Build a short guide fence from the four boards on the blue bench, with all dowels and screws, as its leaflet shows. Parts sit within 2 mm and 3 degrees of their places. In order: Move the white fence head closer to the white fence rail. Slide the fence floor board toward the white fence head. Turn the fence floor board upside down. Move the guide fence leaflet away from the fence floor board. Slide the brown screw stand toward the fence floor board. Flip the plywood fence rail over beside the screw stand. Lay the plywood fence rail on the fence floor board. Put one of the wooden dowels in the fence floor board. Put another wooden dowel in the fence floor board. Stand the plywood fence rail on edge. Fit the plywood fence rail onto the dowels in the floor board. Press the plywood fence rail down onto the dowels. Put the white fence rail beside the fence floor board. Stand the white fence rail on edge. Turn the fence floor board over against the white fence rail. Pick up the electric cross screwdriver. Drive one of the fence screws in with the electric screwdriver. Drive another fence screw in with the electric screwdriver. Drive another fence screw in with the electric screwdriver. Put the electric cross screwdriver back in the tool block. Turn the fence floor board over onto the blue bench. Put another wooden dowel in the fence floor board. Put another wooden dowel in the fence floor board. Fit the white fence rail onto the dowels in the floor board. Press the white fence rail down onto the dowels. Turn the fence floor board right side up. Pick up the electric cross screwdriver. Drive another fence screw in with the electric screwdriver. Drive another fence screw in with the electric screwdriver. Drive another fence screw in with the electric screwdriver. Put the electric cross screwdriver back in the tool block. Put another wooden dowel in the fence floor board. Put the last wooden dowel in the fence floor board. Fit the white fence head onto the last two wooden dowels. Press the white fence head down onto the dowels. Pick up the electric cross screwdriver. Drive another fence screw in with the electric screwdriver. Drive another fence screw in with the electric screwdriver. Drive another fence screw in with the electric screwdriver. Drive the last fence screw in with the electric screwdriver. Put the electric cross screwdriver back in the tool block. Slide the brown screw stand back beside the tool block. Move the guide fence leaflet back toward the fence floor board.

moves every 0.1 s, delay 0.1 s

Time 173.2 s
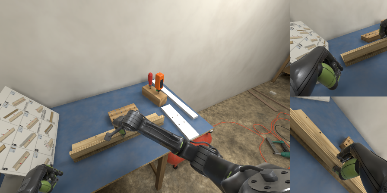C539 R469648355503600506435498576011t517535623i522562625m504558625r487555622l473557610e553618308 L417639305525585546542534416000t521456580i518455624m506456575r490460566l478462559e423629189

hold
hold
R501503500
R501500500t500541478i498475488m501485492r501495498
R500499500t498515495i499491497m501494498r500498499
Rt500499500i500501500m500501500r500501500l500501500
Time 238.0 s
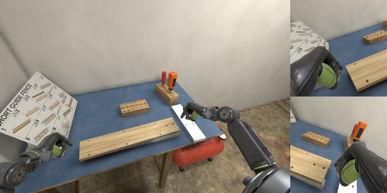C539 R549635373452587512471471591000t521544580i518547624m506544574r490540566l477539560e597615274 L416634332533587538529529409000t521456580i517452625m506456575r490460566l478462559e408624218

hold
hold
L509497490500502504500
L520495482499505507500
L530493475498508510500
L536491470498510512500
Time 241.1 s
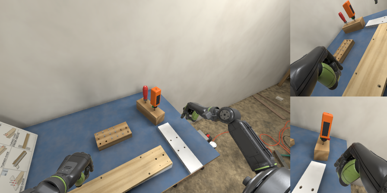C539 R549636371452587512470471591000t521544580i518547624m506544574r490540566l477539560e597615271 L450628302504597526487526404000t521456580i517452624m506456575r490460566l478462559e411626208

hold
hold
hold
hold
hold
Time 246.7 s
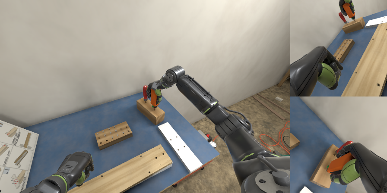C539 R511623395500600500435500576051t515513624i521580625m504580626r488580622l472582609e574595321 L450628304504597526487526404000t521456580i517452624m506456575r490460566l478462559e411626211

Rt500504500i500495500m500494500r500495500l500495500
Rt500504500i500495500m500494500r500495500l500496500
Rt500504500i500495500m500494500r500495500l500495500
Rt500499500i500495500m500499500r499494500l500495500
Rt500507499i500496499m500497499r499493500l500493500
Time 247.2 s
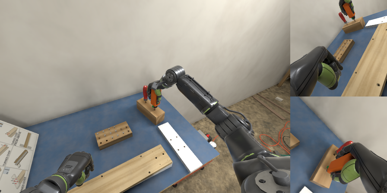C539 R511623395500600500435500576040t515518625i521573626m504572626r488573622l472575609e574595321 L450628304504597526487526404000t521456580i517452624m506456575r490460566l478462559e411626211

R500499498t502524494i499489497m500493497r500497499
Rt503539487i499482494m500489496r501494498
Rt504542485i499479494m501488496r501493498
Rt503541484i500477493m501487496r501494498l500498500
hold
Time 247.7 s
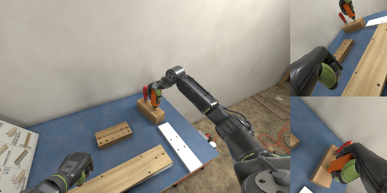C539 R511623395500600500435500576036t516520624i520571625m504571625r487570622l472569609e574595321 L450628304504597526487526404000t521456580i517452624m506456575r490460566l478462559e411626211

hold
Rr500495499
R499498499t503546480i499473491m500484495r500494499
R499493499t505555470i498467487m500481493r500492498
R500487498t505556469
R500480498t506558467i495465486m501477492r501491497l501497500
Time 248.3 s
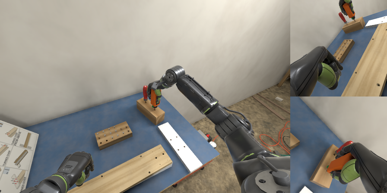C539 R511623395500600500435500576034t517521624i525570625m504571626r487570622l472567609e574594321 L450628304504597526487526404000t521456580i517452624m506456575r490460566l478462559e411626211

R499476498t503551469i491485494m503467487r502486496l501495500
R499474498
R500473498i495482491m508464484
R501470499i496479490r504485495l503500500
R501468499
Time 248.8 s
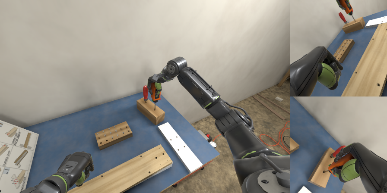C539 R511612395499600500435499576022t517530623i523559623m495575627r484572622l470563610e574590324 L450628303504597526487526404000t521456580i517452624m506456575r490460566l478462559e411626211

R500471498
R499476498t503549469i495481491l504499499
R499485498
hold
Rt500549469m505464483r502486496
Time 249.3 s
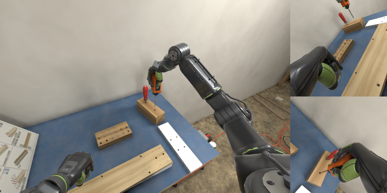C539 R511599395500600500435500576020t520529623i529553622m500575627r487571622l472563609e572585327 L450628303504597526487526404000t521456580i517452624m506456575r490460566l478462559e411626211

hold
R499495498
R498477497
R498462496
R499469497t499550469i491484492l502499500
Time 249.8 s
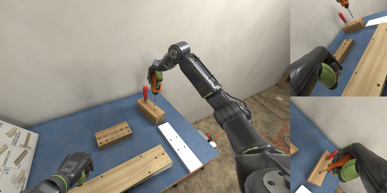C539 R511598394500600500435500576021t519529623i529553622m503576628r488572622l472563609e571584328 L450628303504597526487526404000t521456580i517452624m506456575r490460566l478462559e411626211

hold
R500497498
Ri495486492r502483495l504499500
Ri496488493m502463482l505498499 B499500501
B492504505
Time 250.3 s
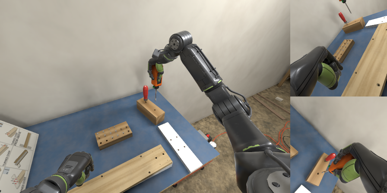C539 R511589394500600500435500576021t512527623i524551622m503576628r487575622l472564610e570580329 L450628303504597526487526404000t521456580i517452624m506456575r490460566l478462559e411626211

Rt507552468r501483495 B480510512
Rt508551469i496490495 B466517520
B456522527
Rt510551469i497491495r502483495 B450524530
B451524529
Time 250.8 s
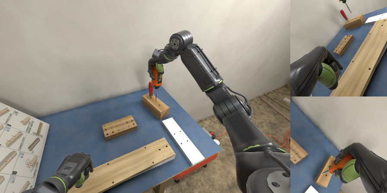C539 R511589392500600500435500576022t509528623i522551622m503577628r488576622l471566609e570580327 L450628302504597526487526404000t521456580i517452624m506456575r490460566l478462559e411626208

Rt513552469i498493496m502463482r502483495 B457521526
B467516521
Rr501484495l505497500 B480510513
hold
hold
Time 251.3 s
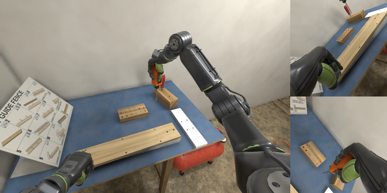C539 R510588395500600500435500576022t509528623i522552622m501577628r487576622l470565609e569580332 L450628305504596526487527405000t521456580i517452624m506456575r490460566l478462559e411626213

R500501504t514551469r502485496
hold
hold
hold
hold
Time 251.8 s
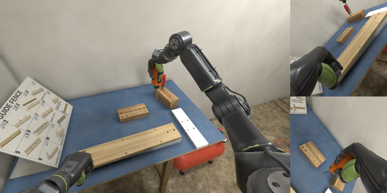C539 R511589394500600500435500576022t510528623i522552622m501577628r487576621l470565610e570580329 L450628303504597526487526404000t521456580i517452624m506456575r490460566l478462559e411626210

hold
Rt514551468m504462481l505498499
hold
R496498498501498500500
R488501497501495500500
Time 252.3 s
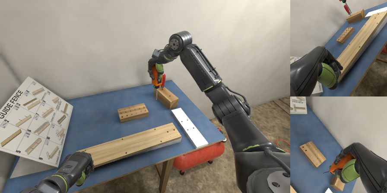C539 R511589394500600500435500576022t510528623i522552622m502577628r487576621l470564609e570580329 L450628303504597526487526404000t521456580i517452624m506456575r490460566l478462559e411626211

R479506498501491500500
R471509499501487500500t516552468
R467511499501484500500
R465511498502483500500
R465511498502484500500
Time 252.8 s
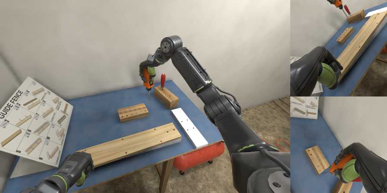C539 R499594394499600501422499562022t510528623i522552622m503577628r487576621l470564609e562582331 L450628303504597526487526404000t521456580i517452624m506456575r490460566l478462559e411626211

R465511498502484500500
R467514498502485500500
R470519499502488501500
R475524499501492501500t516552467
R484523499
